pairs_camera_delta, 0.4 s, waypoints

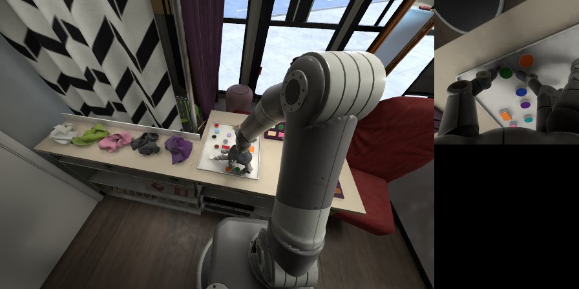R 111 127 843, -1 62 79, -79 -49 37, 39, tips 0 -32 176, 30 124 157, 0 30 178, -30 123 159. Base. Camera 771, 0 -62 -78

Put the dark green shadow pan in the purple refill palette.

position x=+0 y=+3 z=+2 rotation rx=+0.1 ry=+0.0 rz=+0.0 grip=-2 thumb thumb_x=+0 thumb_y=+2 thumb_z=+0 index index_x=+0 index_y=-1 index_z=+1 middle middle_x=+0 middle_y=-3 middle_z=+0 ring ring_x=+0 ring_y=+2 ring_z=-2 | base forward=+0 left=+0 turn_left=+0.0
